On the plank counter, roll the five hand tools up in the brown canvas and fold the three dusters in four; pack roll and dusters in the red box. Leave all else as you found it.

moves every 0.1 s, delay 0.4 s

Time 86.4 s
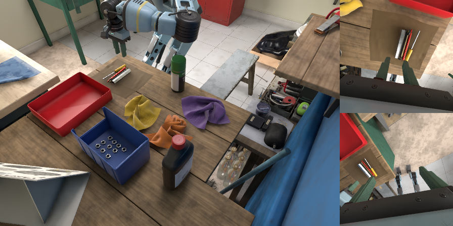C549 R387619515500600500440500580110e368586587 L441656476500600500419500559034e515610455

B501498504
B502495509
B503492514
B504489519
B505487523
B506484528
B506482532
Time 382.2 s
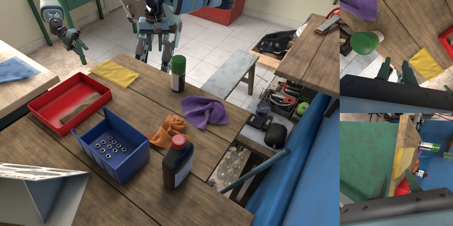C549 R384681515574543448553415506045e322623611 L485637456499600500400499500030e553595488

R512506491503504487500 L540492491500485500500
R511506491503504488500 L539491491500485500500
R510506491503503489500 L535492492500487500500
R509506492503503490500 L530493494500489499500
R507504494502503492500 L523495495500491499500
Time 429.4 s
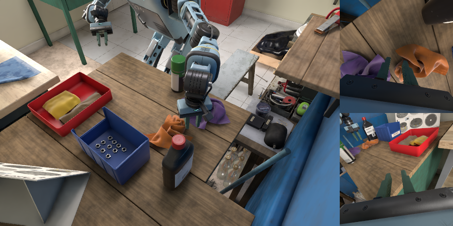C549 R410667515515534407401500484025e366681626 L519672382500600500402500480030e534624457

L500500500500500501500e502491501
Le500491499
hold
Le500495500
hold
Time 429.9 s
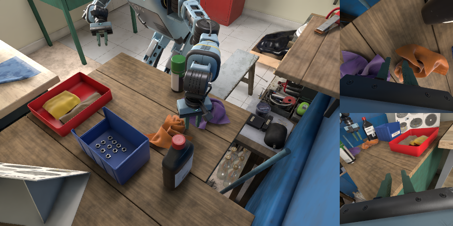C549 R410667515515535407401500484025e366681626 L519672382500600500402500480030e534620457

hold
hold
L500505499500500501500
L500510498500500502500
L499514497500500503500
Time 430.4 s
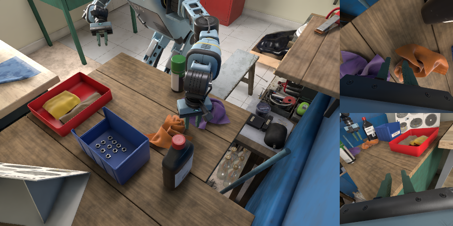C549 R410667515515534407401500484025e366681626 L519672382500600500402500480030e535617458

L498517497499500504500
L498519497499499504500
L499519498
L499517499500500501500
L499514499
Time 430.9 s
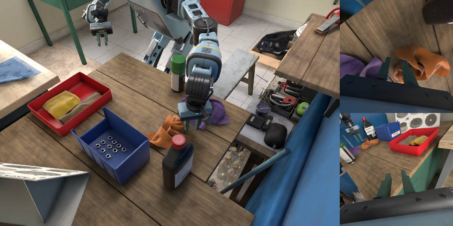C549 R410667515515535407401500484025e366681626 L518677381496600500402496480030e534619457

L500510500
L500507500
L501504500
hold
hold
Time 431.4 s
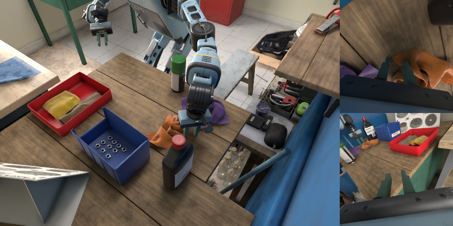C549 R410667515515535407401500484025e366681626 L518686380493600499402493479030e532623457

hold
L499501499
hold
L499502498
L499502498
hold
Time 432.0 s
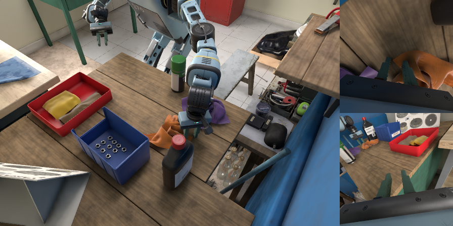C549 R410667515515534407401500484025e366681626 L518687380493600499402493479030e532624457

hold
hold
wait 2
L500501500
L500503500
L500504500
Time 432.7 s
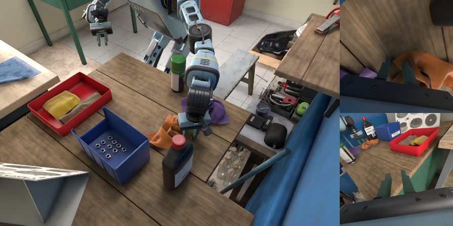C549 R410667515515534407401500484025e366681626 L517688379493600499402493479030e529625456

L499503500
L499504500
L500503500500500500495
hold
hold
hold
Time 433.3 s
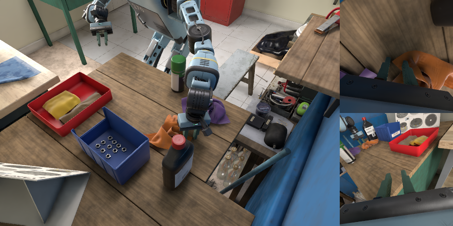C549 R410667515515534407401500484025e366681626 L518689379493600499402493479030e529625456

L498504500500500501494
L499503500
L500503500500500501495
L501503500
L502504501500500500495
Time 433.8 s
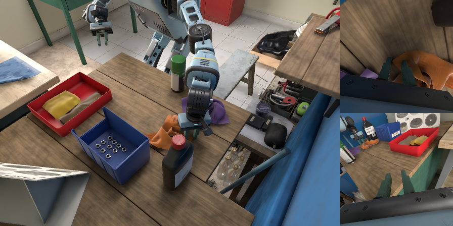C549 R410667515515534407401500484025e366681626 L518689380494600499402494479020e529625456

L503504501
L503504501500500500497
L504504501
L504504501501500500495
L505504501
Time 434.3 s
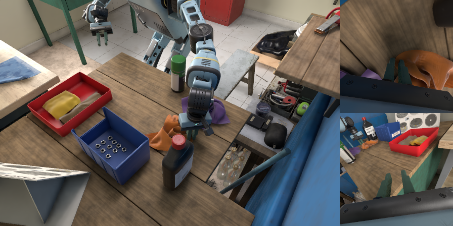C549 R410667515515534407401500484025e366681626 L519689380493600498402493479011e531625457

L504504501
L505504501
hold
L503504500
L503504500500500499500
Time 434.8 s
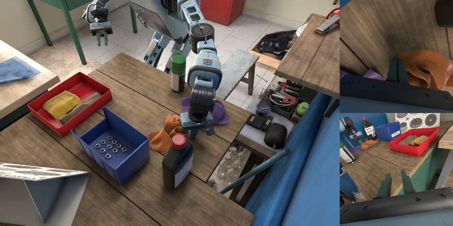C549 R410667515515534407401500484025e366681626 L520689380493600499402492479002e532625457

L502504500
hold
hold
R500498499e504502500 L501501500
R500490499e510500500 L501493499e499500501
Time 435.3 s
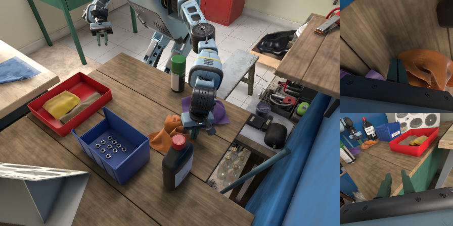C549 R410667515515534407401500484025e366681626 L521689380493600498402493479002e533625457

R500481500500500501500e513494500 L501483499500500500500e497498502
R500475500e512488499 L501475500e496492502
R500474500e511486498 L501474500500500500500e494488502
R500475500e510485499 L500476500e491486501
R500481500e510484503 L500482500e487484501
R500492500500500499500e512488508 L500492500e483485500
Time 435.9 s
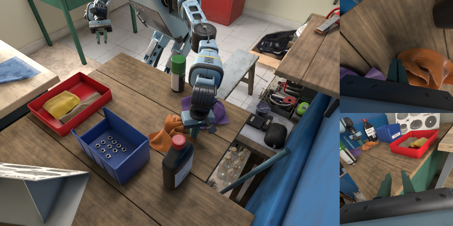C549 R410663515515534407401500484025e369680626 L521685380493600498402493479002e532624458

R500500500e509496506 L500499500500500499500
Re504501502 L500503501
R500500500
R500497500500500500500
R500499500
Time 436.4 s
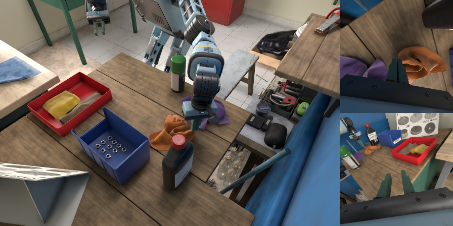C549 R410652515516534407401500483025e375672626 L521674380492600498402492480002e527616458

L498495500
L495488501
L492480502
L489473503
L487469503
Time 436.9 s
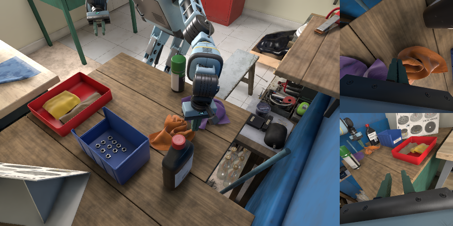C549 R410652515516535407401501483025e375672627 L521675380493600498402493480002e527617458

L486469503501500500500
L486470503
L486469504
L488470506
L489470507500499499500
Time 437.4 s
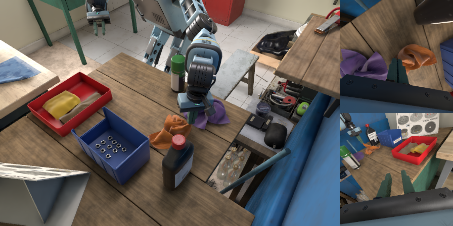C549 R410652515516535408401501483025e375672627 L516664381493600498402493480002e530616459

L489470508501499498500
L489469508501499498500
L489469509501499498500
L489470509501500498500
L489470510501500498500
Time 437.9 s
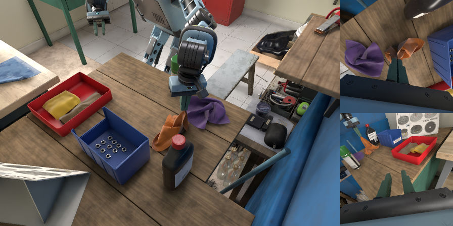C549 R410652515516535408401501483025e375672627 L509647384494600498402494479002e529611458

L489471510501499498500e499481501
L488472512500499498500e507476501
L487473515500498499500e512476503
L486476518501497500500e511480503
Re501499501 L485479520501496500500e511482504
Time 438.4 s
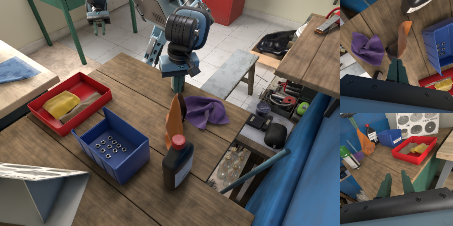C549 R410652515516535408401501483025e375672627 L503631388498600500403498478002e525604457

L483481522500496500500e511484504
L483484523500496500500e510486504
L482483524501496500500e507486505
L483483524501496500500e506486505
L483483524501496500500e503486504
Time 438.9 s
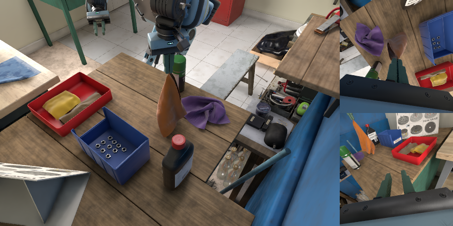C549 R410652515516535407401500483025e376672627 L496617397500600500404500473002e530593459

L483484524501496500500e503487505
L483485524500496500500e502489504
L483485525500496501500e501489503
L484489527500496500500e502491503
L484492528500495500500e503493503
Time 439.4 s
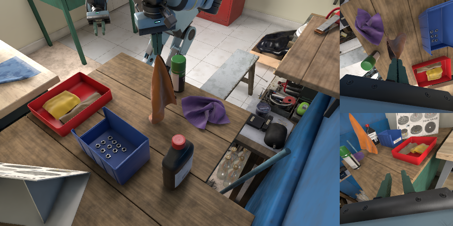C549 R410652515516535407401500483025e376672627 L487608409500600500406500466002e534586461

L485496529501495500500e503497502
L486499530501495500500e504499502
L487500531500495500500
L487501531500495500500
L487502531501495501500
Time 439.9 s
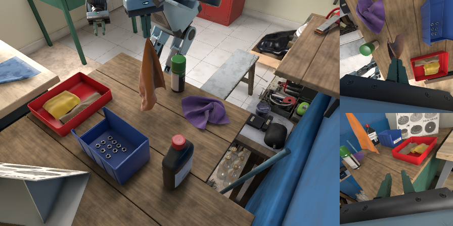C549 R410652515516534407401500483025e376672627 L478601424500600499409500459002e535580463

L487502531501495501500
L488501531501495500500
L487501531500495500500
L487501531500495500500
L487501531501495500500e495493501
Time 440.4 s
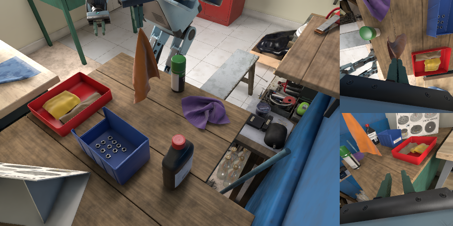C549 R410652515516535408401501483025e376672627 L471602440500600500413500450002e537580463

L488502529501495500500e494493501
L489501526500496500500e494493501
L491501521500497500500
L493500515500498500500
L496501509501498500500
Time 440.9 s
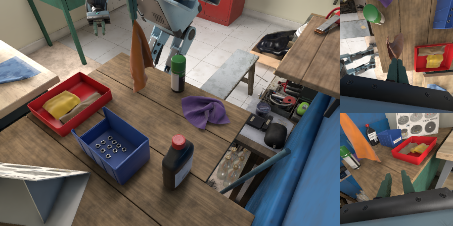C549 R410652515516535408401501483025e376672627 L464602457500600500418500442002e535578464

hold
hold
hold
L500500500
hold
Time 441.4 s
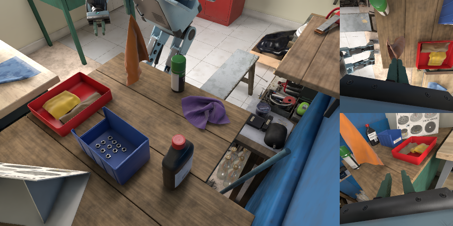C549 R410652515516535408401501483025e376672627 L460603467500600500422500438002e532576464

hold
hold
hold
hold
hold
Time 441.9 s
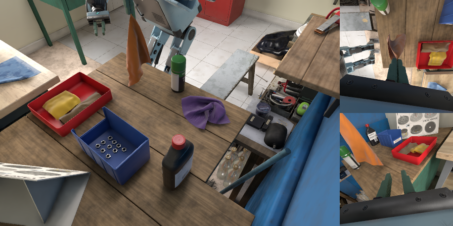C549 R410652515516535408401501483025e376672627 L460603467500600501422500438002e532576464

hold
hold
hold
hold
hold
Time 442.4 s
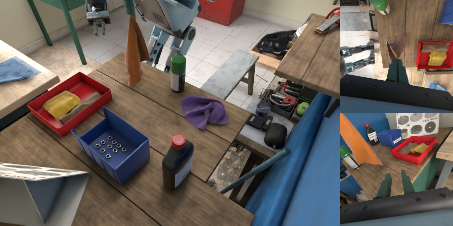C549 R410652515516535408401501483025e376672627 L460603467500600501422500438002e532576464

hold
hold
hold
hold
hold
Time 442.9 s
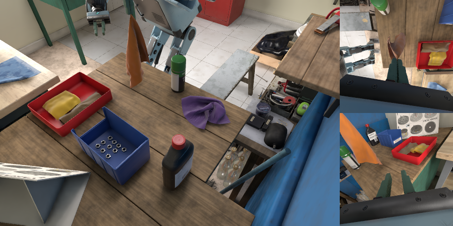C549 R410652515516535408401501483025e376672627 L460603467500600501422500438002e532576464

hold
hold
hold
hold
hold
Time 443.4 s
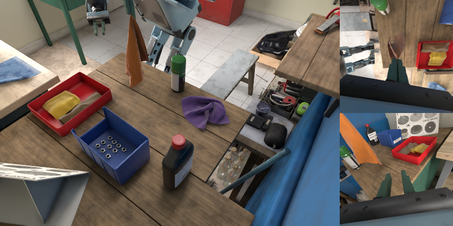C549 R410652515516535408401501483025e376672627 L460603467500600501422500438002e532576464

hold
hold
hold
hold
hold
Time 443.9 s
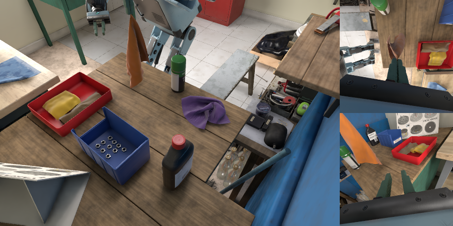C549 R410652515516535408401501483025e376672627 L460603467500600501422500438002e532576464

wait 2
L499500500 B500500501
L498500500500501500500 B500499503
L496500500 B500499505
L494500500500501500500 B500498507
L493500500500502500500 B500498509
L492500500500503500500 B500497511
L491499500 B500497513
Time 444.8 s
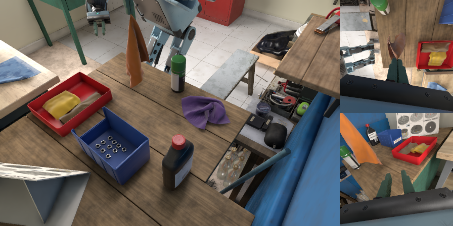C549 R410652515516535408401500483025e375672627 L460603467500600501422500438002e532576464

L490499499499502500500 B500496515
L488500499499503500500 B500495516
L487500500500504501500 B500495518
L486500500500504501500 B500495520
L486500500500504500500 B500495521
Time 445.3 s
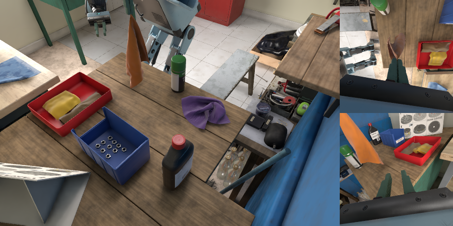C549 R412652513519535408402500480025e373672624 L460603467500600501422501438002e532575466

R500500500 L485500500500504500500 B500495521
L484500500500505500500 B500494522
L483500499500505500500 B500494524
L483500499500504500500 B501494524
L483500500500504500500 B501494524
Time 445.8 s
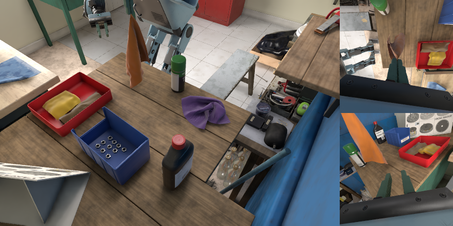C549 R416652510526535410404500473025e370672618 L460603467500600500422500438002e533574471

L483500499500505500500 B500493524
L483500499500505500500e485495500 B500493524
L484500501500504500500 B500494524
L484500500500504500500 B500494523
L485500499500505500500 B500494523
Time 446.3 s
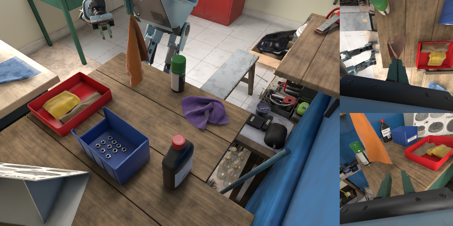C549 R421652507533535412407500464025e366672610 L460603467500600500422500437002e533572476

L485499499500504500500 B500495521
L486500500500504500500 B500495520
L487501499500504501500 B500495519
L488500500500503501500 B500495518
L489500500500503500500 B500496516
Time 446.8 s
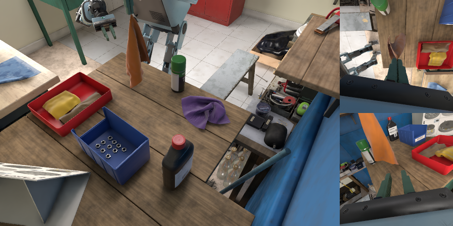C549 R427652504541535416410500456025e363672602 L460603467500600501422501437002e532571483

L490500500500503500500 B500497514
L491500499500502500500 B500497513
L493500499500502500500 B500497511
L494500500 B500498509
L496500500499501500500 B500498506
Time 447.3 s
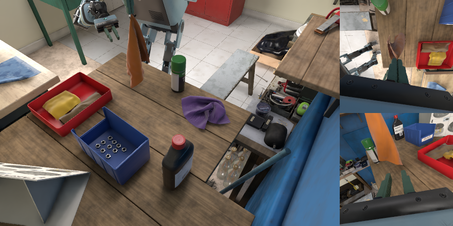C549 R431652503547535419413501450025e361672596 L460603467500600501422500437002e532571487

L498500500 B500499504
hold
hold
hold
hold
